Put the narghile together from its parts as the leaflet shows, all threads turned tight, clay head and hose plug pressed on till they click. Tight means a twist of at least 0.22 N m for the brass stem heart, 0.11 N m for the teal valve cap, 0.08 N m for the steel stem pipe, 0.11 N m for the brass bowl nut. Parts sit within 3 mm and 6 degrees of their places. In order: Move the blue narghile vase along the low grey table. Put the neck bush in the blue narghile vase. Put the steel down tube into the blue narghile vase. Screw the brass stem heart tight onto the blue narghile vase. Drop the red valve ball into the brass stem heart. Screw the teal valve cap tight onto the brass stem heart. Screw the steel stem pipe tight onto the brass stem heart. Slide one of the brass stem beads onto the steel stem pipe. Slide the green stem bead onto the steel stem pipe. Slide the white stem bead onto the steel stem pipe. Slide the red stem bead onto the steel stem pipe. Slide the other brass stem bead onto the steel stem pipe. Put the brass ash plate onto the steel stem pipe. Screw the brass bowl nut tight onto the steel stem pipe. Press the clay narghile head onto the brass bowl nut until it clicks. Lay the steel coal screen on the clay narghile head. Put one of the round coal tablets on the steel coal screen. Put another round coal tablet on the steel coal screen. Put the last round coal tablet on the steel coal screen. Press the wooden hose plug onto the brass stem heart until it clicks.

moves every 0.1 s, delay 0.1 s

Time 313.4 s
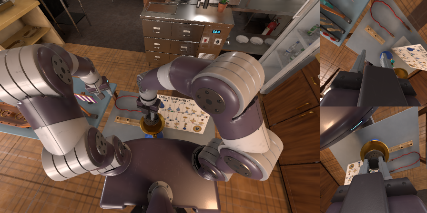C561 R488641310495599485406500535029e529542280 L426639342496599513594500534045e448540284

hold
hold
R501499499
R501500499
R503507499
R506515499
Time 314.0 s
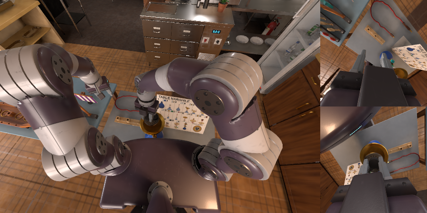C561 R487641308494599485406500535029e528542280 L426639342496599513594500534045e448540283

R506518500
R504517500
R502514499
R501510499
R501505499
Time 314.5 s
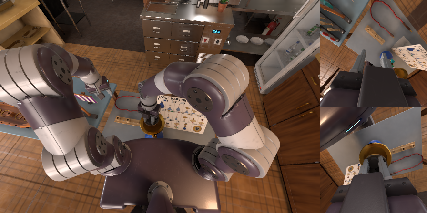C561 R488649308495599484406500535029e526545282 L426639342496599513594500534045e448540283

hold
hold
hold
R501500499
R501501500500500500510
R501501500
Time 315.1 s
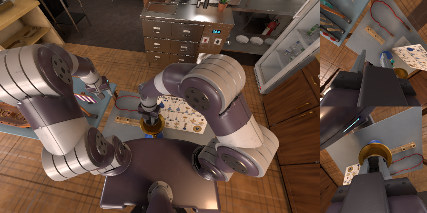C561 R488651309495599485406500535040e525545283 L426639342496599513594500534045e448540283

hold
hold
R501498499 L502500499500500500495
R502488499 L504506501500498499500
R505477500500503500500 L507515504499495498500
R517477504501516498500 L513526507499491497500
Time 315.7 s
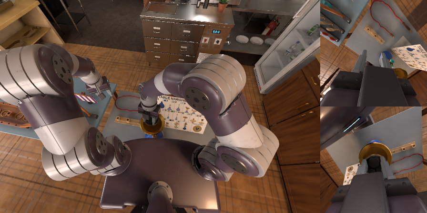C561 R489649309495599485406500535039e526545282 L427641342496599513594499535040e448540284

R532482509501530495500 L517535510499488496500
R544489513501540493500 L520541512499487496500
R551494515502546492500 L522546513498485495500
R553496515502548492500 L522548514498485495500
R553496515503549493500 L521548514498485495500
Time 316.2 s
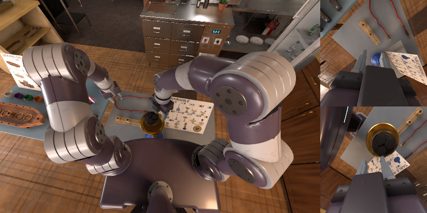C561 R506641314495599490441505581039e537539277 L435661348501600509584494555040e446550301

R553497515504550494500 L521548513498484495500
R553497515504549494500 L522547513498484495500
R552497514503548495500 L522546513498485495500
R553497515504549496500 L521547514498485495500
R553497514504549497500 L521547513498485496500
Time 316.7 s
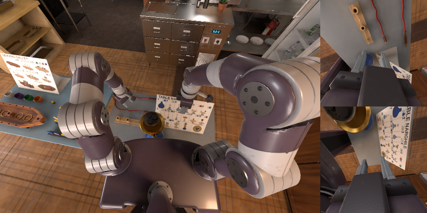C561 R537640323498600499538502592039e547537272 L448690357509600503562492578040e448575323

R553497514505550497500 L522548513497484496500
R553497514505549498500 L521547514497484495500
R553497514505549499500 L521546514497485495500
R553496515505550500500 L521547514497485496500
R551497514506547500500 L520545514497485497500
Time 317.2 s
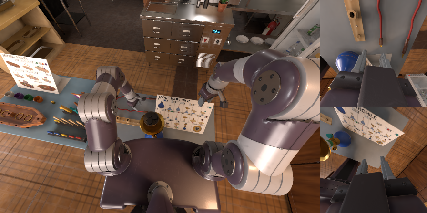C561 R563638330501600506595497533039e552537274 L458714364515599499538495592040e452596333

R545497512506542501500 L519540512497487497500
R537498509505535501500 L515533510498489497500
R525498506503523500500 L510522507499492497500
R515498503502514500500 L506512504500495498500
L502505502
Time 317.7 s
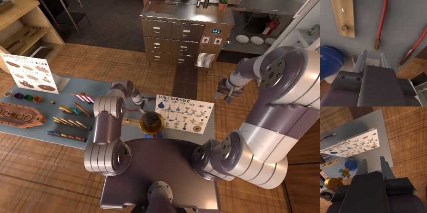C561 R583637335505599512593500465039e558538278 L467734370520598496517501598040e455618336

hold
R500499499 L500499500
hold
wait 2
L499499500
L499499501
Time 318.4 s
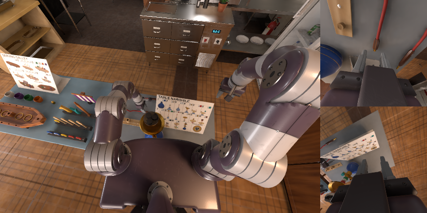C561 R585637336505599513591500459039e559539279 L468736371521598497515500599040e456620336

R499499499
L500499499
hold
R500500499500501500500
L501504500
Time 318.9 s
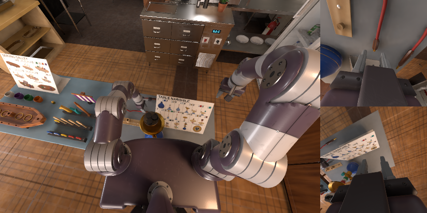C561 R585637336506599513591500459039e559539279 L467736371521598497515500599040e456620336

R499499499 L503514502500498500500
L503523502
L501526501
L500526500
R500499498 L500522500
